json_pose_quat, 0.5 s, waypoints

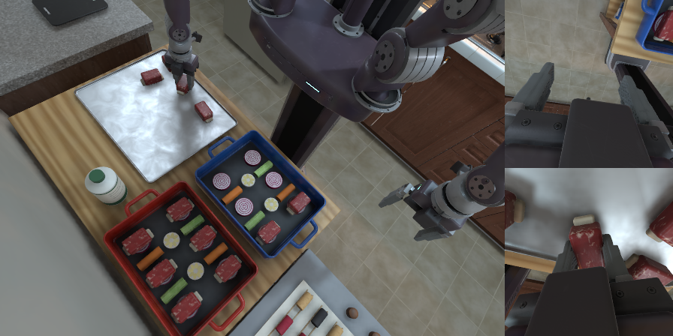R 283 -314 31, -1 0 -100, 49 -87 0, 38. L 216 445 231, 0 0 -100, 1 -100 0, 94. Base. Camera 638 256 774, -38 -21 -90, -72 67 15
{"right": {"position": [0.283, -0.314, 0.031], "rotation": [0.001, -0.968, -0.251, 0.003], "gripper": 0.038}, "left": {"position": [0.216, 0.445, 0.231], "rotation": [0.000, 1.000, 0.006, -0.002], "gripper": 0.094}, "base": [0.000, 0.000, 0.000]}

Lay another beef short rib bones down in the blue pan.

{"right": {"position": [0.285, -0.275, 0.099], "rotation": [0.000, -0.970, -0.242, 0.002], "gripper": 0.035}}
